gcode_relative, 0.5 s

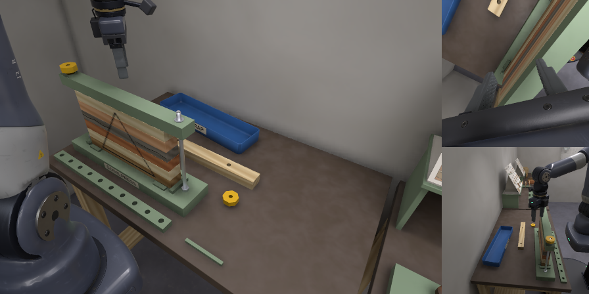R 419 206 1086, 1 -1 -100, -64 -77 0, 60. Base. Camera 26 -363 1363, 64 45 -62, 58 -81 2

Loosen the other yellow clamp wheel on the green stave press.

G91 G1 X-36.0 Y123.0 Z30.1 A0.0 B-0.1 C-48.8 S60.0
